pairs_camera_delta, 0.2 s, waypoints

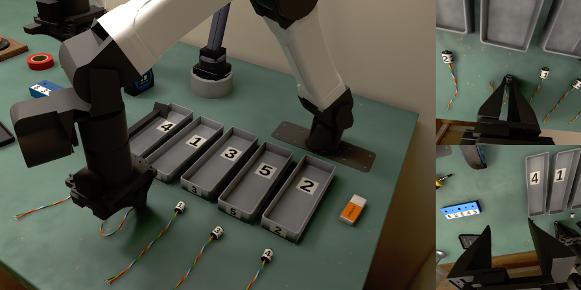R -211 -161 663, -3 81 59, 87 32 -39, 75. L -125 85 583, -5 79 62, 85 36 -39, 11. Camera 450, 4 -78 -62

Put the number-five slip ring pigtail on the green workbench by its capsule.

L: rotation rx=-0.1 ry=-0.1 rz=+0.1 grip=-3
